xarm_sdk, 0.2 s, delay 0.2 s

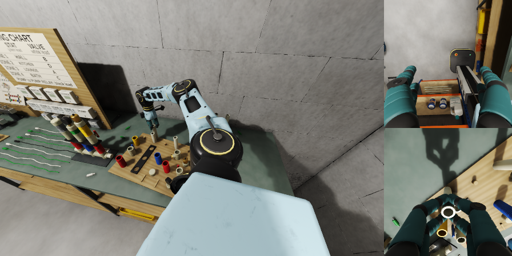R 468 -593 119, 0 0 -100, -75 67 1, 0, tips 19 -5 131, 19 6 131, -19 5 131, -19 -6 131. L 292 259 396, 0 0 -100, 0 -100 0, 112, tips 19 66 131, 19 -66 131, -19 -66 131, -19 66 131. Base. Head -74 43. Camera 75 -81 662, 19 -71 -68, -96 -27 0
right.set_servo_cartesian([467.9, -592.8, 119.3, 179.7, 0.0, -131.7])
right.set_gripper_position(0)
right.move_thumb(18.7, -4.6, 131.2)
right.move_index(18.6, 6.2, 131.3)
right.move_middle(-18.6, 5.5, 130.8)
right.move_ring(-18.6, -5.6, 130.6)
left.set_servo_cartesian([291.7, 258.9, 395.9, -180.0, 0.1, 0.1])
left.set_gripper_position(850)
left.move_thumb(18.6, 66.1, 131.0)
left.move_index(18.6, -66.1, 131.0)
left.move_middle(-18.6, -66.1, 131.0)
left.move_ring(-18.6, 66.1, 131.0)
base.move(0.0, 0.0, 0.0)
head.move(-74.5, 42.8)

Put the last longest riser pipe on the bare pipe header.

right.set_servo_cartesian([468.2, -593.1, 161.6, 179.7, 0.0, -131.7])
right.move_thumb(18.6, 6.4, 125.8)
right.move_index(18.6, -10.2, 122.6)
right.move_middle(-18.6, -9.5, 123.2)
right.move_ring(-18.6, 9.3, 123.0)
left.set_servo_cartesian([291.5, 259.1, 396.0, -180.0, 0.1, 0.1])
head.move(-74.3, 42.8)
